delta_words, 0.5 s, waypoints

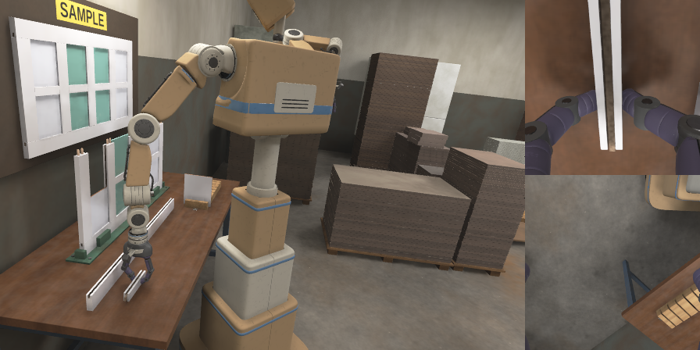R 337 160 1714, 0 100 0, -79 0 -62, 126, tips 0 -74 146, 0 74 147. L -340 711 952, 0 100 0, -100 0 8, 11, tips 0 12 145, 0 -15 146. Base. Camera 1453, 3 30 95, 99 -11 0

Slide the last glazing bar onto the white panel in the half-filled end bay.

R right 0i500500500 L left 2 up 57 away 1 tipaway 0 close 11t500472482i500544470 B500500500
